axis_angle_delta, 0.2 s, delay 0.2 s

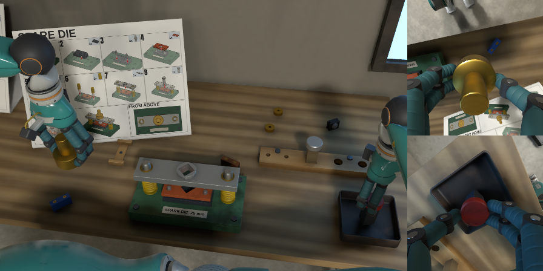R 336 -588 83, 0 0 -100, -76 65 0, 32, tips 0 -27 145, 12 24 147, -12 21 147. L 395 39 191, 0 0 -100, 41 91 0, 47, tips 0 32 146, 12 -32 147, -12 -31 147. Base. Camera -231 -252 844, 71 1 -70, -1 -100 -3

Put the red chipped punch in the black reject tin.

right position: 0.4 0.2 3.4; rotation: 0.22 0.88 -0.43 0.1; gripper: 5.6; thumb: 0.0 -1.4 0.0; index: 0.0 1.2 0.0; middle: 0.0 1.6 0.0
left position: 0.0 0.0 0.2; gripper: 3.2; thumb: 0.0 -2.4 -0.7; index: 0.0 2.0 -0.5; middle: 0.0 1.8 -0.4
base: 0.0 0.0 0.0
